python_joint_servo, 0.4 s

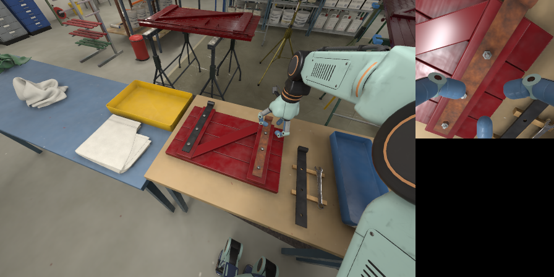R joints -21 25 80 -3 67 106, 501 187 122, -1 0 -100, 11 -99 0, 45, tips 0 -31 133, 26 15 133, -26 15 133. Torso joints 224. Base. Camera 39 243 582, 52 27 -81, 46 -89 0
arm.servo_j([-0.359, 0.429, 1.395, -0.061, 1.171, 1.841])
arm.gripper.move(0.045)
arm.move_thumb(0.000, -0.031, 0.133)
arm.move_index(0.026, 0.015, 0.133)
arm.move_middle(-0.026, 0.015, 0.133)
torso.move(0.224)
base.move(0.000, 0.000, 0.000)

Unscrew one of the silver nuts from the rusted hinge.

arm.servo_j([-0.358, 0.428, 1.422, -0.059, 1.102, 2.050])
arm.gripper.move(0.035)
arm.move_thumb(0.000, -0.026, 0.132)
arm.move_index(0.022, 0.012, 0.133)
arm.move_middle(-0.022, 0.012, 0.133)
